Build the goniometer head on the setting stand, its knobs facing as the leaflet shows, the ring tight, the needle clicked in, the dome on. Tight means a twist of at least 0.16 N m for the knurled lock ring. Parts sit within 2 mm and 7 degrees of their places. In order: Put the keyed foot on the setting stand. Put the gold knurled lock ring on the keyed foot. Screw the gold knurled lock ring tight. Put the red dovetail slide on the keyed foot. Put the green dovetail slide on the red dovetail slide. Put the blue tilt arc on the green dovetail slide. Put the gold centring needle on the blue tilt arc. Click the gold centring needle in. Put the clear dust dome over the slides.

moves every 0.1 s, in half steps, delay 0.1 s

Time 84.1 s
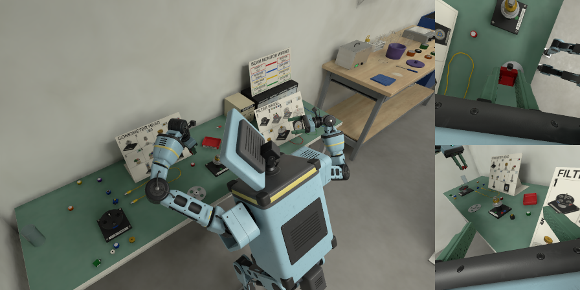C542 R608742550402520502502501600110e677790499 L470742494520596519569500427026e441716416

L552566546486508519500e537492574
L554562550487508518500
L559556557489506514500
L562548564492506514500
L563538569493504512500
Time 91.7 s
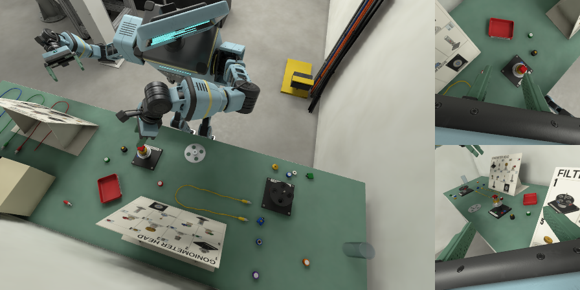C564 R336680424557520420418501442110e335727510 L435660332446582482468500595049e530646369

L526434472490476523500
L523446476491480521500
L517462482493486516500
L507480491
L501494497
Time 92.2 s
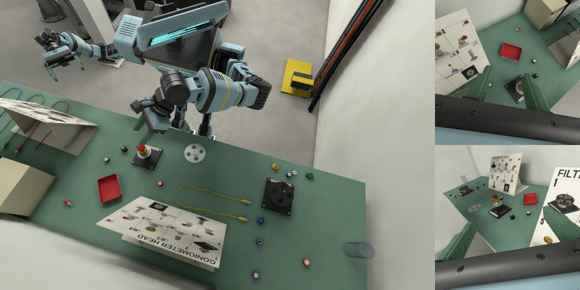C564 R336680424556520420418501442110e335727510 L441648327437571467454500589049e537645371

hold
L500500500
hold
B500501500
B500503500
B499506500
B499509500
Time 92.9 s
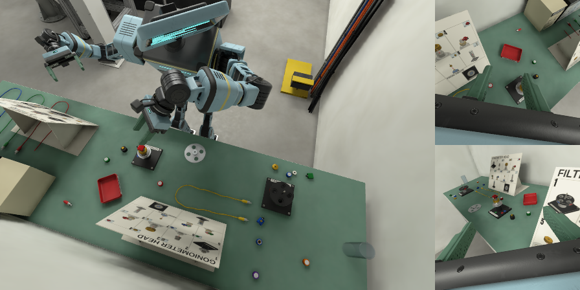C564 R336680424557520420418501442110e336727510 L441648327437571467454500589049e538645371

B498511500
B498514500
B498516500
B498518500
B497521501
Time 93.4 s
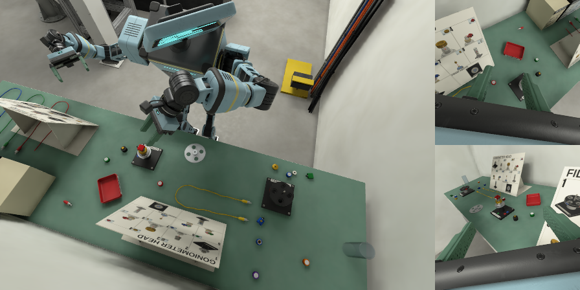C564 R342680423557520420418501442110e342727509 L447648326437571467454500589049e544645370

B496523501
B496525500
B496526500
B496528500
B496530501
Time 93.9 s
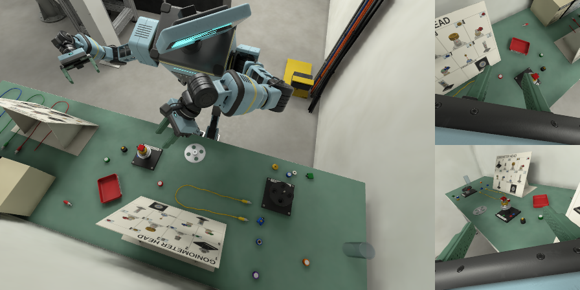C564 R355680420557520420418501442110e355727507 L461648324437571467454500589049e557645368

B496532501
B496534500
B495535500
B495536501
B495537501
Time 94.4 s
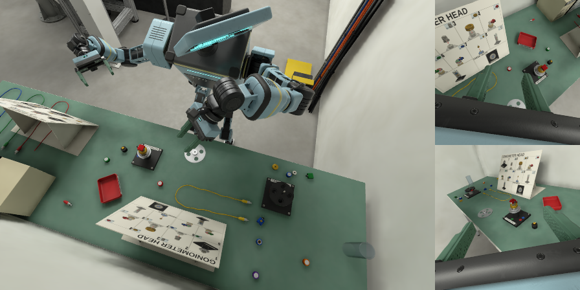C564 R373680417557520420418501442110e373727504 L478648320438571467454500589049e575645365

B494538500
B494538500
B494539501
B495539501
B495539500
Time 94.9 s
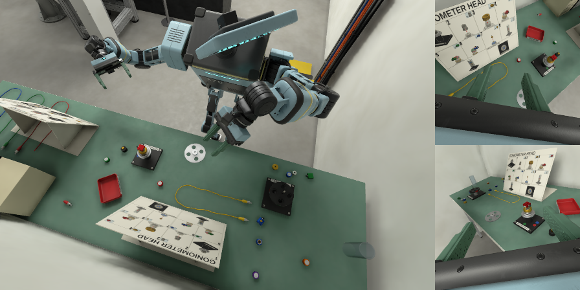C564 R397680413557520420419501442110e398727499 L502648317438571467453500588049e601645362

B495539500
B494540501
B494540501
B494540501
B495539500
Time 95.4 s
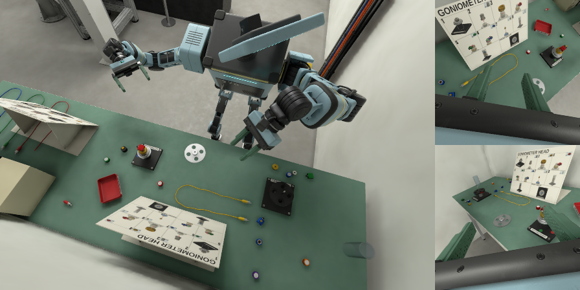C564 R416680410557520420419501442110e415727496 L522648314438571467453500588049e618645359

B495538500
B495537500
B494536501
B495534501
B495533501
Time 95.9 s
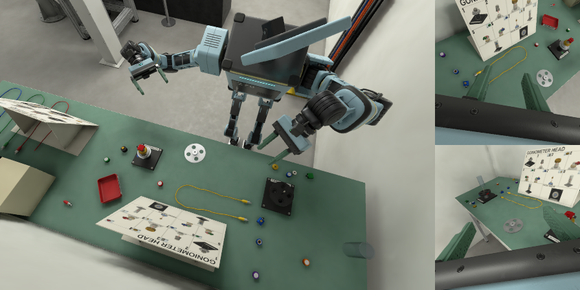C564 R439680406557520421419501442110e440727492 L545648310438571467453500588049e643645355

B496532500
B496531500
B496529500
B496527501
B496524501
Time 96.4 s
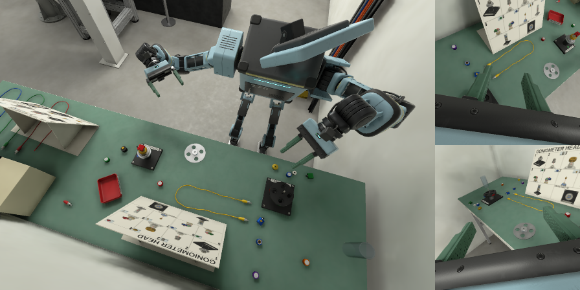C564 R456680403557520421419501442110e456727490 L562648307438571467453500588049e659645353

B497522500
B497521500
B497519500
B498516500
B498514500
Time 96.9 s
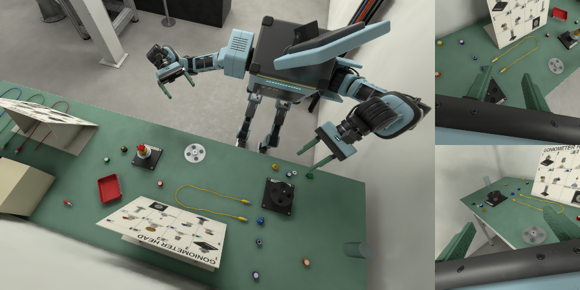C564 R468679401557520421419501441110e467727488 L574648306438571467453500588049e670645351

B498511500
B499509500
B499506501
B500504501
hold
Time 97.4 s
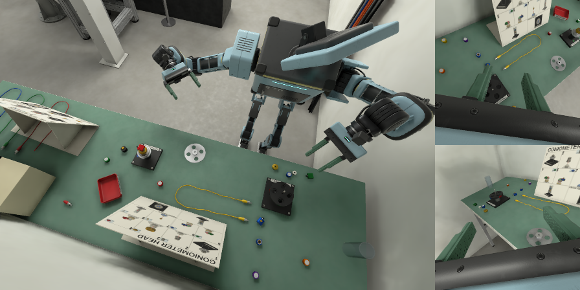C564 R473680400558520421419501441110e471727487 L579648305438571467453500588049e675645351

hold
hold
hold
hold
hold
R520508479500490500460
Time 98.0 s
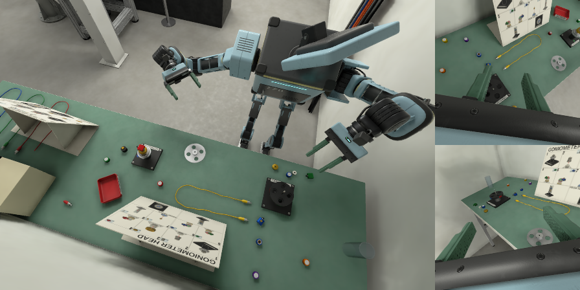C564 R473680400558520421419501441110e471727487 L579648305438571466453500588049e675645351

R541516458500480500460
R558522440501472502460
R568528429501466502460
R573528430501466502467
R574528433501468502500
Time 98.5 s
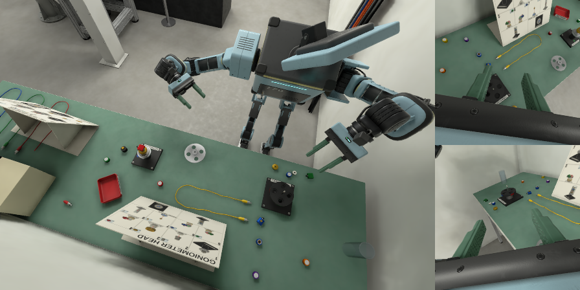C564 R485684388572521434433501426070e466722481 L579648305438571466453500588049e675645351

R573526440501472504500
R567524447501478504500
R566524450501480504500
R570526450501480504500
R575528450502480506500
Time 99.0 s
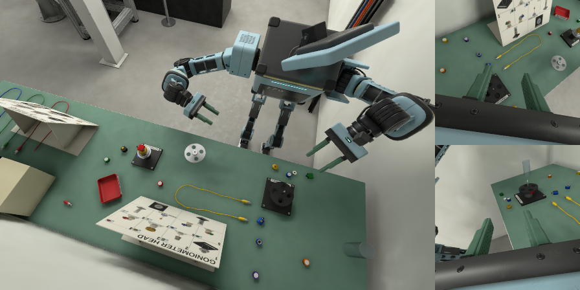C564 R505693371586526456455501411049e459713463 L579648305438571466453500588049e675645351

R584530451502482506500
R591530453503484507500
R597530457501486508500
R598532460502490510500
R601532466502494510500
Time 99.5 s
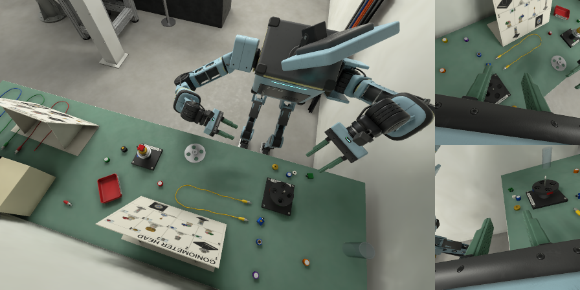C564 R526701360590531470468501405049e463719444 L579648305438571466453500588049e675645351

R602532470502498510500
R601532477504502511500
R603532482505506513500
R605530483503506512500
R605528483503506512500
